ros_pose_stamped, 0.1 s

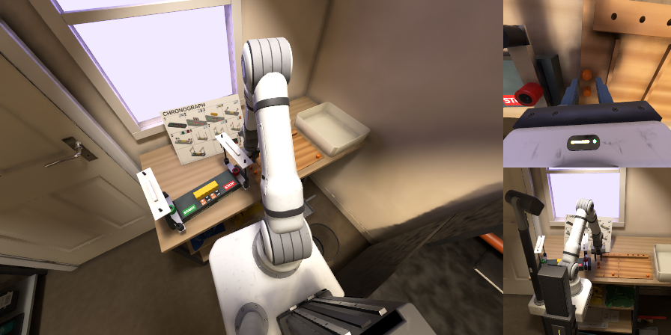R 504 -91 61, 0 0 -100, 29 -96 0, 33. Base. Head -23 54. Camera -9 121 776, 54 -23 -81, -39 -92 0
pose: {position: {x: 0.5041, y: -0.0915, z: 0.0613}, orientation: {x: -0.989, y: -0.147, z: 0.001, w: 0.002}}
gripper: {position: 0.0329}
base: {forward: 0.0000, left: 0.0000, turn_left: 0.000}
head: {pan: -0.400, tilt: 0.939}

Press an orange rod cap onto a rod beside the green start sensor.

pose: {position: {x: 0.5040, y: -0.0915, z: 0.0607}, orientation: {x: -0.989, y: -0.147, z: 0.001, w: 0.002}}
base: {forward: 0.0002, left: 0.0000, turn_left: 0.000}
